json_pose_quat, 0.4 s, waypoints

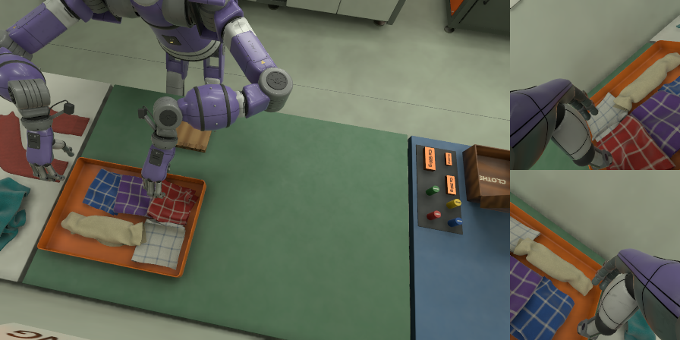R 578 -162 188, 0 0 -100, 100 0 0, 60, tips 15 10 125, 21 84 126, 4 84 125, -12 85 121. L 567 124 178, 9 -1 -100, -98 17 -9, 60, tips 15 -9 124, 21 -84 126, 4 -84 125, -13 -85 122. Base. Camera 805 435 971, -37 -5 -93, -18 98 2
{"right": {"position": [0.578, -0.162, 0.188], "rotation": [0.002, 0.706, 0.708, 0.001], "gripper": 0.060, "thumb": [0.015, 0.010, 0.125], "index": [0.021, 0.084, 0.126], "middle": [0.004, 0.084, 0.125], "ring": [-0.012, 0.085, 0.121]}, "left": {"position": [0.567, 0.124, 0.178], "rotation": [0.031, -0.644, 0.764, -0.035], "gripper": 0.060, "thumb": [0.015, -0.009, 0.124], "index": [0.021, -0.084, 0.126], "middle": [0.004, -0.084, 0.125], "ring": [-0.013, -0.085, 0.122]}, "base": [0.000, 0.000, 0.000]}

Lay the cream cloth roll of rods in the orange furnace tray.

{"right": {"gripper": 0.059, "index": [0.021, 0.084, 0.125]}, "left": {"rotation": [0.030, -0.643, 0.764, -0.034], "thumb": [0.015, -0.010, 0.124], "index": [0.021, -0.085, 0.126]}, "base": [-0.019, 0.001, 0.000]}
